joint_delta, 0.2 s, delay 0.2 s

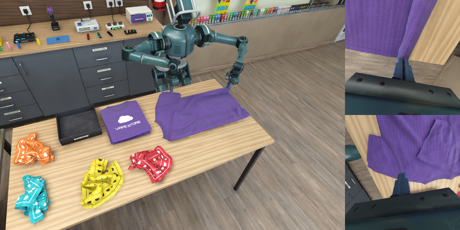R joints 112 57 -108 113 -79 87 -35, 414 -249 167, -1 0 -100, 100 -2 -1, 0. L joints 91 51 -99 97 95 -87 -45, 453 255 77, -14 0 -99, -99 2 14, 3. Torso joints 353. Base. Camera 1427 -804 1102, -60 35 -72, 44 89 6

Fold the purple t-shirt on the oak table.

R510467492438515502467500 L501475502456515481481503 B500500500
